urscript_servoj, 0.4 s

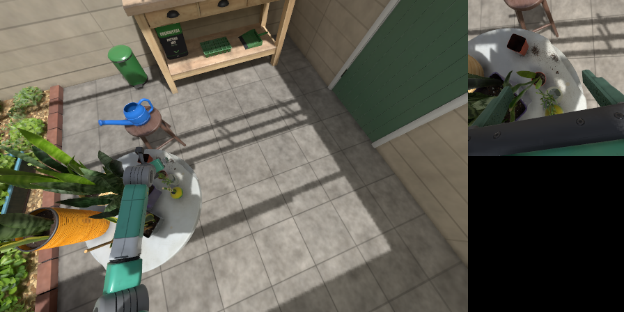R joints 88 -45 -92 84 -30 -59 150, 460 390 819, 43 29 -85, 56 -83 0, 110. Torso joints 314. Camera 256 3 1522, 36 2 -93, 5 -100 0
servoj([1.5339, -0.7806, -1.6057, 1.4592, -0.5173, -1.0290, 2.6121])
rq_move(0)
set_torso([0.314])

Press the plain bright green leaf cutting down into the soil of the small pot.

servoj([1.5056, -0.8008, -1.6012, 1.5186, -0.5343, -1.0723, 2.6061])
